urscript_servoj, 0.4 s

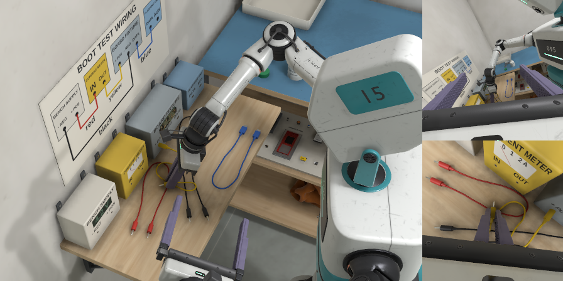R joints 103 48 -116 107 -105 57 53, 541 -212 21, 38 8 -92, 20 -98 0, 11. L joints 48 42 0 107 -49 84 -48, 378 145 402, -5 -100 -7, -95 7 -32, 128. Torso joints 336. Camera 279 835 1427, 9 -65 -75, -99 -12 -1
servoj([1.8032, 0.8297, -2.0320, 1.8603, -1.8304, 0.9903, 0.9288]) # right
rq_move(233) # right
servoj([0.8316, 0.7264, 0.0057, 1.8715, -0.8528, 1.4637, -0.8338]) # left
rq_move(0) # left
set_torso([0.336])

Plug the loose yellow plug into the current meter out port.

servoj([1.8340, 0.8269, -2.0118, 1.8744, -1.8239, 1.0406, 1.0025]) # right
rq_move(255) # right
